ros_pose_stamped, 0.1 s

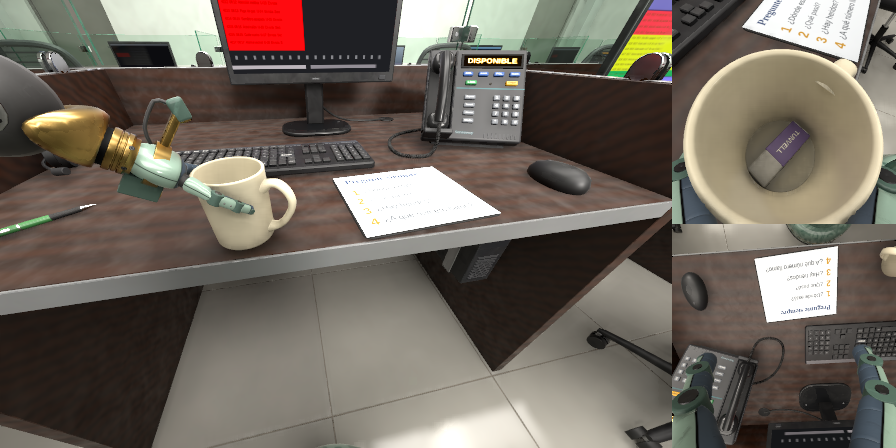R 439 -251 364, 0 0 -100, 0 100 0, 83, tips 0 -50 96, 0 49 97. L 384 57 64, 30 -71 -64, -92 -38 0, 71, tips 0 40 97, 0 -41 97. Camera 121 -17 204, 78 -15 -61, -19 -98 0
right_pose: {position: {x: 0.4394, y: -0.2511, z: 0.3644}, orientation: {x: 0.000, y: -1.000, z: 0.000, w: 0.001}}
right_gripper: {position: 0.0832}
right_thumb: {thumb_x: 0.0000, thumb_y: -0.0495, thumb_z: 0.0964}
right_index: {index_x: 0.0000, index_y: 0.0490, index_z: 0.0969}
left_pose: {position: {x: 0.3837, y: 0.0575, z: 0.0644}, orientation: {x: 0.753, y: -0.502, z: 0.353, w: 0.236}}
left_gripper: {position: 0.0707}
left_thumb: {thumb_x: 0.0000, thumb_y: 0.0404, thumb_z: 0.0969}
left_index: {index_x: 0.0000, index_y: -0.0411, index_z: 0.0970}

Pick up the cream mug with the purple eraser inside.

left_pose: {position: {x: 0.3833, y: 0.0562, z: 0.0737}, orientation: {x: 0.753, y: -0.501, z: 0.354, w: 0.237}}
left_gripper: {position: 0.0557}
left_thumb: {thumb_x: 0.0000, thumb_y: -0.0072, thumb_z: 0.0829}
left_index: {index_x: 0.0000, index_y: 0.0219, index_z: 0.0650}
